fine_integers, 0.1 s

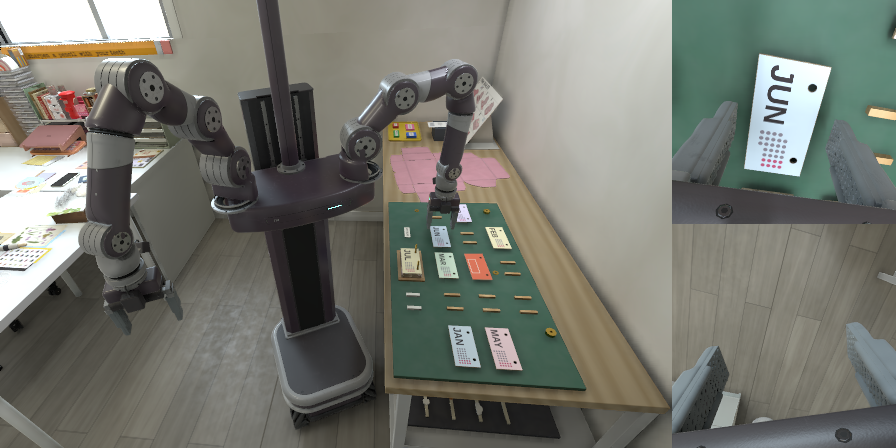R 341 -410 1034, 0 0 -100, 0 100 0, 94. L 102 475 864, 0 1 -100, 42 91 1, 72. Base. Camera 931 -165 1621, -77 23 -59, 33 94 -5
34052,-41015,103398,3,-31402,0,9400,10190,47542,86434,-6796,-30639,-95,7162,0,0,0

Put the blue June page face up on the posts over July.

34061,-41009,103393,2,-31406,-14,9400,10896,47328,84658,-6804,-30630,-83,7162,0,-6,-5
